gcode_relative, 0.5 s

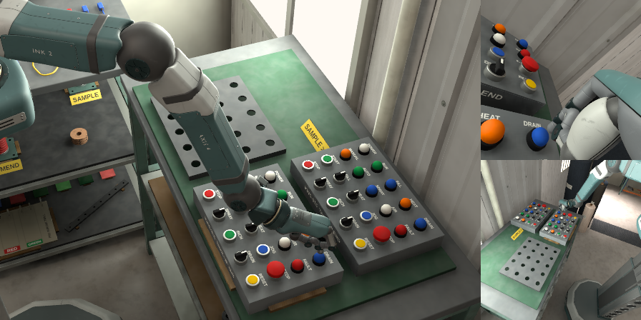R 545 -478 100, 20 -21 -96, 67 -68 29, 0, tips 21 44 80, 17 46 124, 6 44 74. Camera -113 -1072 1276, 41 56 -72, 82 -58 2

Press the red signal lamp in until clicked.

G91 G1 X-44.8 Y10.0 Z-1.0 A0.0 B-0.1 C-2.2 S0.0
M100 (index) 1.0 -1.3 -0.1
